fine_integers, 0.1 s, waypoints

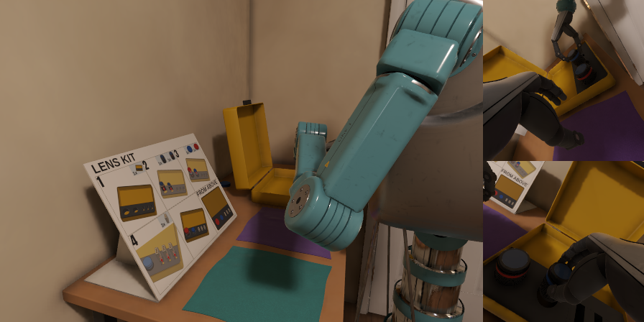R 374 -260 104, 5 29 -96, 96 26 13, 39, tips 15 20 124, 22 74 125, 4 74 125. L 339 -15 123, 11 -16 -98, -48 86 -19, 66, tips 15 -7 124, 21 -87 125, 4 -87 125. Base. Camera 13 775 407, 56 -79 -24, -82 -58 0
37420,-26021,10414,-17868,-23862,-3910,3878,1514,2013,12409,2187,7413,12527,373,7369,12494,33935,-1485,12280,-7787,29591,-2787,6554,1479,-671,12448,2110,-8708,12529,397,-8741,12515,0,0,0

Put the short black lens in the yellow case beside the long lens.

37420,-26019,10204,-17872,-23867,-3909,2438,1714,4808,11616,2079,5445,12032,408,6389,12205,33928,-1480,12279,-7788,29592,-2788,6523,1484,-622,12452,2123,-8717,12532,402,-8815,12508,9,-16,-1
